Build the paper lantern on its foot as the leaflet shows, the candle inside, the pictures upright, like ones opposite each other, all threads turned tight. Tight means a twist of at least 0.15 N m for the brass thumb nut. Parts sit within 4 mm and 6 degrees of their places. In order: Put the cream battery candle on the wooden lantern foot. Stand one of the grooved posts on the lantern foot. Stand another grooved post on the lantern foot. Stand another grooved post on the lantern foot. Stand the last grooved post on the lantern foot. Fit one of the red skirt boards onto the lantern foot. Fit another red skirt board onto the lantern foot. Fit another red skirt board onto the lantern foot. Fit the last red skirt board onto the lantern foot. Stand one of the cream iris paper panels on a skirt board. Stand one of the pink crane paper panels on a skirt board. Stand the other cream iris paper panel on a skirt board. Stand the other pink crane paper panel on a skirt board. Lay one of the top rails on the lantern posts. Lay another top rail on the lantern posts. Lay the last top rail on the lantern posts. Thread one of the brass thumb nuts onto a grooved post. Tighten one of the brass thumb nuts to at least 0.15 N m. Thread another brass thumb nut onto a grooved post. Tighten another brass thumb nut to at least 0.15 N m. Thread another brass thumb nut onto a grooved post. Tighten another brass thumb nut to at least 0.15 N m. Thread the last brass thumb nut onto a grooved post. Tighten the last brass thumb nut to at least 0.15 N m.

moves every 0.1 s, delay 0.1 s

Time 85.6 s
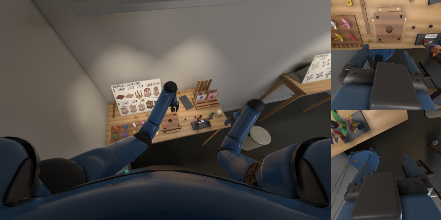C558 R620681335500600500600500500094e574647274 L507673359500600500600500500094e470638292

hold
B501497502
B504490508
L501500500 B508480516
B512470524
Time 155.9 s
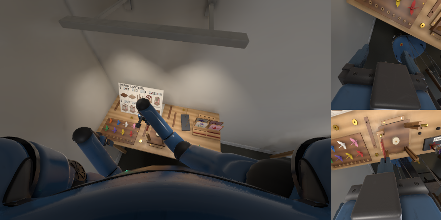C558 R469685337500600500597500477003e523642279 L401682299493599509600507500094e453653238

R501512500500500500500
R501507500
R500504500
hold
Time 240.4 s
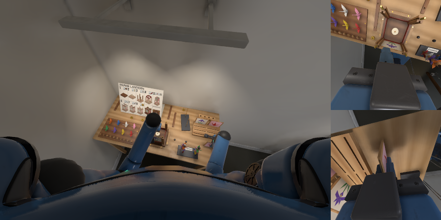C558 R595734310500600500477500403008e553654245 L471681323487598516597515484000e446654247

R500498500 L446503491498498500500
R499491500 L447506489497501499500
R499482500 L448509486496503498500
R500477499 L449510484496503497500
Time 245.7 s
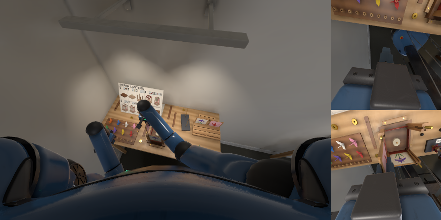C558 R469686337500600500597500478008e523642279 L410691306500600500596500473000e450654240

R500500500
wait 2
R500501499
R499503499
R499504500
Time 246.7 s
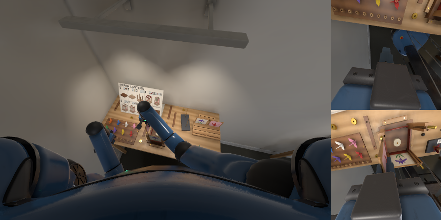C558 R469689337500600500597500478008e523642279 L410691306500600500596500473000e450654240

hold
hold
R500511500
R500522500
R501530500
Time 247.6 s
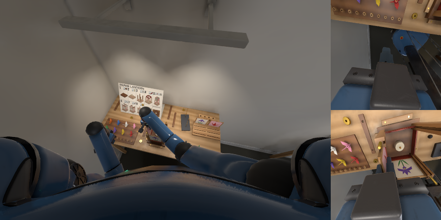C558 R469708337500600500597500478008e523642279 L410691306500600500596500473000e450654240

R500520500
R500513500
R500508500500500500510
hold
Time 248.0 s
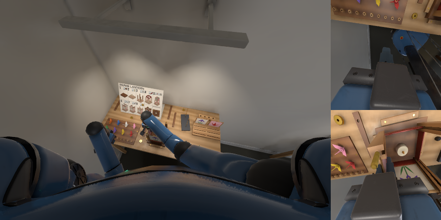C558 R469717337500600500597500478008e522641280 L410691306500600500596500473000e450654240

hold
hold
R500501500
hold
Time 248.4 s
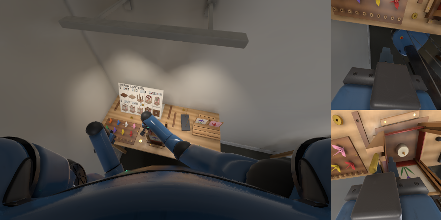C558 R469717337500600500597500478018e522641280 L410691306500600500596500473000e450654240

hold
hold
R500488500
R500476500
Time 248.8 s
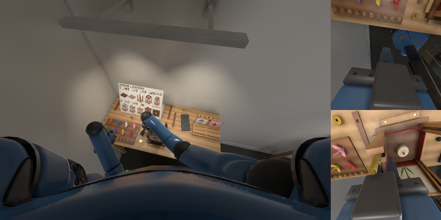C558 R469717337500600500597500478018e522642280 L410691306500600500596500473000e450654240

R501464500
R502455500500499500500
R507452501500497500500
R516457503500494500500
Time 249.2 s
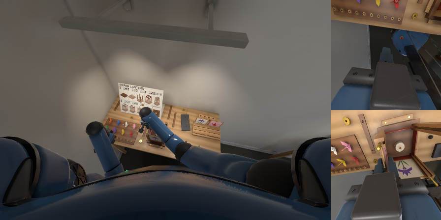C558 R470699337499600500598501479018e524643278 L410691306500600500596500473000e450654240

R530472507499489500500
R541487510499484499500
R546494511500482499500
R546495511500481500500
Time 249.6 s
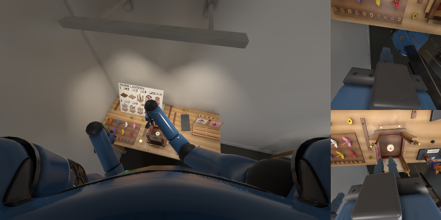C558 R484689341500600500600500498018e532646277 L410691306500600500596500473000e450654240

R546497511500481500500
R545499511500482499500
R545500510500482499500
R545502510500482499500
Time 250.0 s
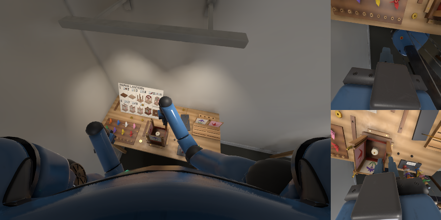C558 R504688346499600500597501526018e540648276 L410691306500600500596500473000e449654240

R545504511500482499500
R546506512500482500500
R546507511500482500500
R545507510501482499500
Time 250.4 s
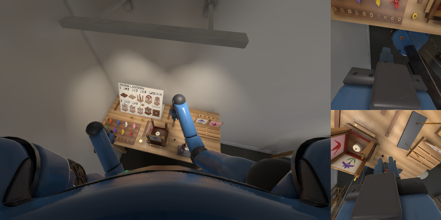C558 R524690351499600499586501552018e546649276 L410691306500600500596500473000e450654240

R545507510501482499500
R545507511500481499500
R545506511500481500500
R545507511500482500500
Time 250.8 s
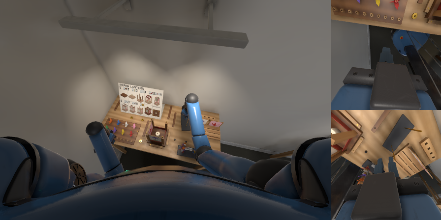C558 R544693355500600500568500574018e552648278 L410691306500600500596500473000e450654240

R545510511501482499500
R545512511501482499500
R545514511500482499500
R544515510500482500500
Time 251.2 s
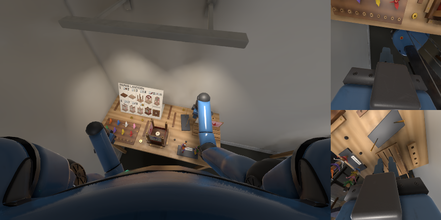C558 R564698360500600500545500589018e558647282 L410691306500600500596500473000e450654240

R540517509501483500500
R533519508501486499500
R520519505500492499500
R508516502500497499500
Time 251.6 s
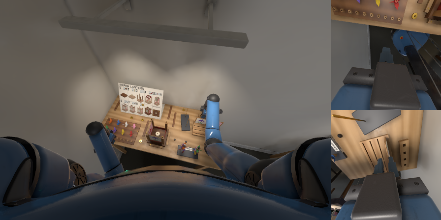C558 R580706364500600500523500597018e563644286 L410691306500600500596500473000e449654240

R501511501
R500506500
R500503500
R500502499
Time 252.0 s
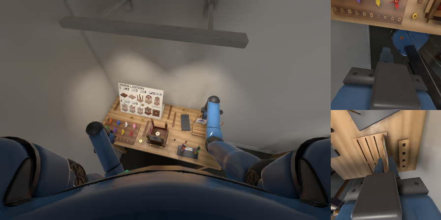C558 R582710364500600500522500598018e563644287 L410691306500600500596500473000e450654240

hold
hold
hold
R499510500
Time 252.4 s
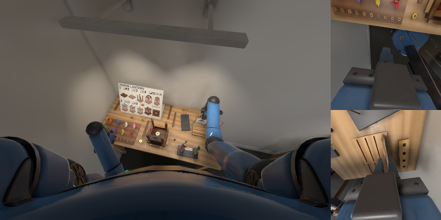C558 R582711364500600500522500598018e563644287 L410691306500600500596500473000e449654240

R499520499500500501500
R499527499
R500530500
R500529501
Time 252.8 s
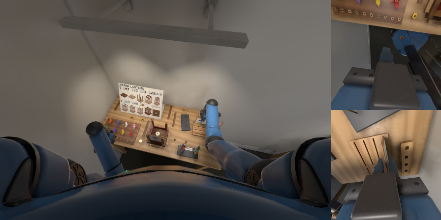C558 R581722364499600500522501598018e564643289 L410691306500600500596500473000e450654240

R500526500
R500520500
R500513500
R500506500
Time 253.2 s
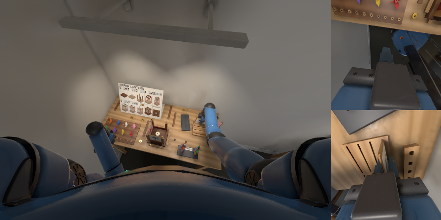C558 R581731364499600500522500598018e565640293 L410691306500600500596500473000e450654240

hold
hold
R500500500500500500482
hold
hold
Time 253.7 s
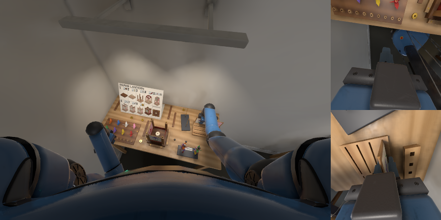C558 R581732364499600500522500598018e565640294 L410691306500600500596500473000e450654240

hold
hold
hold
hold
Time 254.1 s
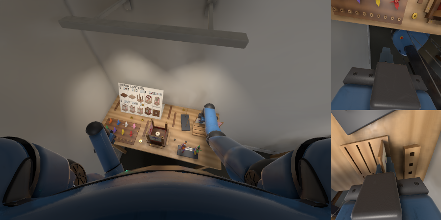C558 R581732364499600500522500598008e565640294 L410691306500600500596500473000e450654240

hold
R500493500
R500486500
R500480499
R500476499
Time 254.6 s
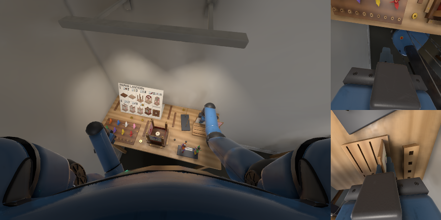C558 R581728364499600500522500598009e564642290 L410691306500600500596500473000e450654239

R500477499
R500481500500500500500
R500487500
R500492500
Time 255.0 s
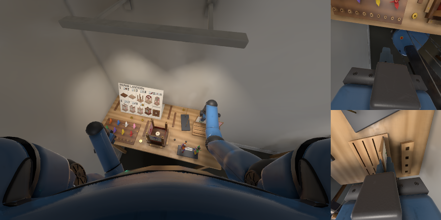C558 R581719364500600500522500598008e564643288 L410691306500600500596500473000e450654240

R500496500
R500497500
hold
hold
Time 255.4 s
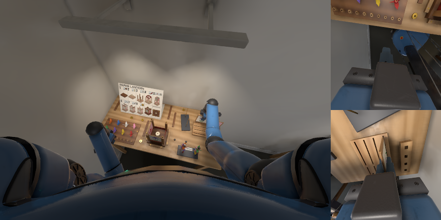C558 R581717364499600500522500598008e563643287 L410691306500600500596500473000e450654240

hold
R500489500
R500476500
R500463500
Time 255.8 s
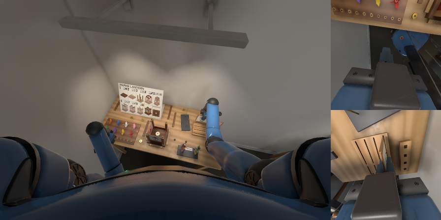C558 R581712364500600500522500598008e563644286 L410691306500600500596500473000e450654239

R499455499
R494451498
R486453497
R471463496
